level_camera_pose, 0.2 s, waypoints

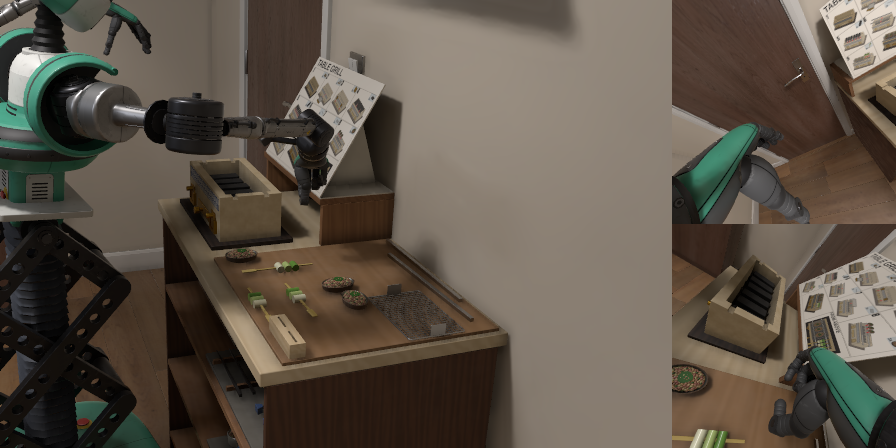R -48 566 1679, 1 100 0, -9 0 100, 17, tips 17 23 107, 17 67 108, 6 43 74, -10 40 66, -22 40 59. L -573 336 2268, 0 100 0, -85 0 -53, 96, tips 15 12 123, 21 -106 124, 4 -106 125, -13 -107 122, -28 -104 102. Base. Camera 1525, 2 34 94, 100 -5 0
R488641670501600500491500600017t500500500i500500500m500500500r500500500l500500500 L357584817500600500415500447096t500500500i500500500m500500500r500500500l500500500 B500500500

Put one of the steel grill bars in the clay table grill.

R500646659501600501515499599016t499498499i500496498m500500499r500500499
